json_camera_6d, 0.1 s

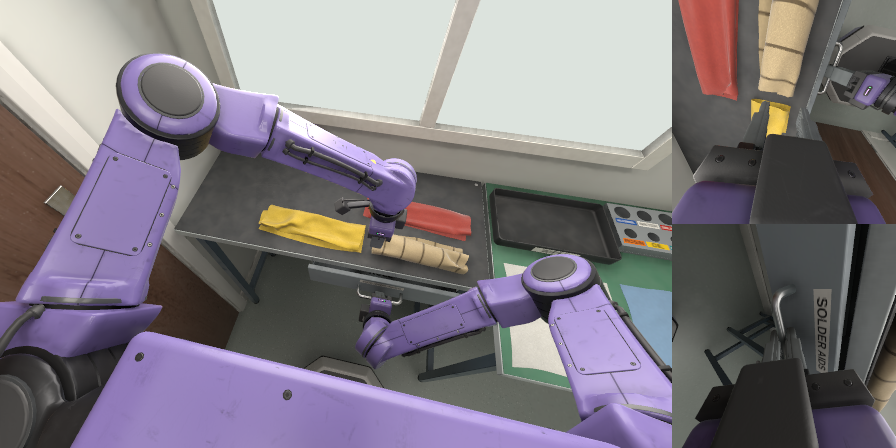R 119 208 775, 16 -19 97, 15 -96 -22, 10. L 101 25 669, 1 45 90, -22 87 -43, 40. Base. Head 12 58. Camera 1478, 0 -53 -85
{"right": {"position": [0.119, 0.208, 0.775], "rotation": [-0.976, -0.178, 0.126, 0.148, -0.965, -0.217], "gripper": 0.010}, "left": {"position": [0.101, 0.025, 0.669], "rotation": [0.976, 0.189, -0.109, -0.217, 0.875, -0.433], "gripper": 0.040}, "base": [0.000, 0.000, 0.000], "head": [0.211, 1.013]}

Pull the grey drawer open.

{"right": {"position": [0.114, 0.227, 0.764], "rotation": [-0.972, -0.202, 0.119, 0.178, -0.966, -0.185], "gripper": 0.007}, "left": {"position": [0.101, 0.026, 0.669], "rotation": [0.976, 0.189, -0.108, -0.217, 0.875, -0.432], "gripper": 0.040}, "base": [0.000, 0.000, 0.000], "head": [0.210, 1.013]}
